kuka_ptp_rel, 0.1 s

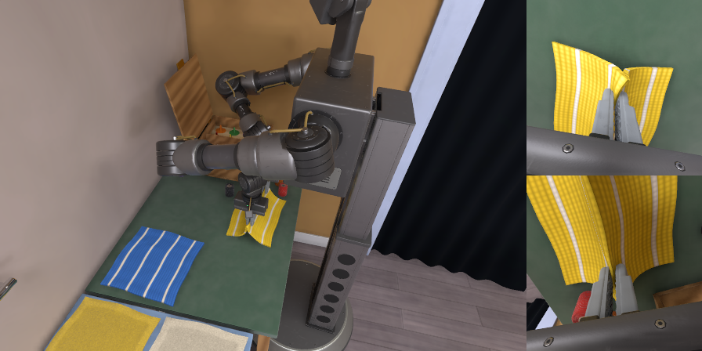R joints 73 -2 -126 128 -72 -35 131, 240 -91 69, 1 0 -100, 100 -2 1, 6. L joints 73 -1 -125 127 -73 -35 -53, 244 89 69, 0 0 -100, 100 -3 0, 4. Torso joints 840. Base. Camera 38 839 969, 17 -74 -65, -96 -27 6

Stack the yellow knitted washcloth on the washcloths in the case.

R: PTP_REL {A1 2.91, A2 -1.42, A3 -0.76, A4 1.72, A5 1.73, A6 1.33, A7 2.01}
R: GRIP(7.2)
L: PTP_REL {A1 2.63, A2 -1.07, A3 -0.54, A4 1.84, A5 1.26, A6 1.19, A7 1.98}
L: GRIP(1.2)
